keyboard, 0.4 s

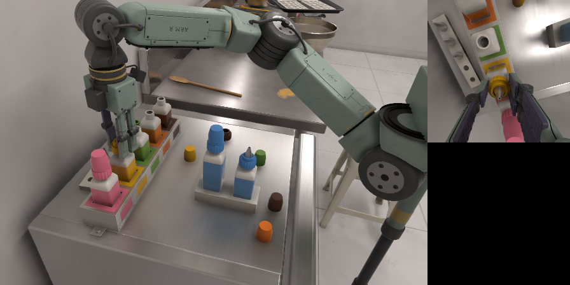R -178 401 544, 0 100 0, 84 0 -54, 34. Base. Camera 538, 3 58 81, 100 -5 0

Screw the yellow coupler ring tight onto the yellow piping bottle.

> f2 q30 z10
